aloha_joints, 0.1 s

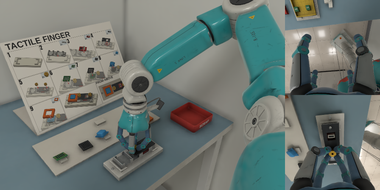R joints 18 111 -42 123 -84 58 115, 288 -496 51, 0 0 -100, -2 100 0, 14, tips 0 -14 123, 14 0 123, 0 14 123, -13 0 123. L joints 106 18 -66 74 -77 100 -9, 416 -50 260, 0 0 -100, 0 -100 0, 126, tips 0 73 123, 73 0 123, 0 -73 123, -73 0 123. Torso joints 472. Camera 208 36 536, 10 -85 -51, -99 -14 4
[1.856, 0.314, -1.150, 1.300, -1.346, 1.747, -0.163, 1.00, 0.000, 0.073, 0.123, 0.073, 0.000, 0.123, 0.000, -0.073, 0.123, -0.073, 0.000, 0.123, 0.320, 1.942, -0.735, 2.152, -1.469, 1.020, 2.003, 0.11, 0.000, -0.014, 0.123, 0.014, 0.000, 0.123, 0.000, 0.014, 0.123, -0.013, 0.000, 0.123, 0.472]

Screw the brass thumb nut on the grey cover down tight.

[1.856, 0.314, -1.150, 1.299, -1.346, 1.747, -0.164, 1.00, 0.000, 0.073, 0.123, 0.073, 0.000, 0.123, 0.000, -0.073, 0.123, -0.073, 0.000, 0.123, 0.312, 1.940, -0.727, 2.151, -1.472, 1.023, 2.502, 0.00, 0.000, -0.007, 0.120, 0.005, -0.001, 0.119, -0.001, 0.006, 0.119, -0.004, -0.001, 0.118, 0.472]
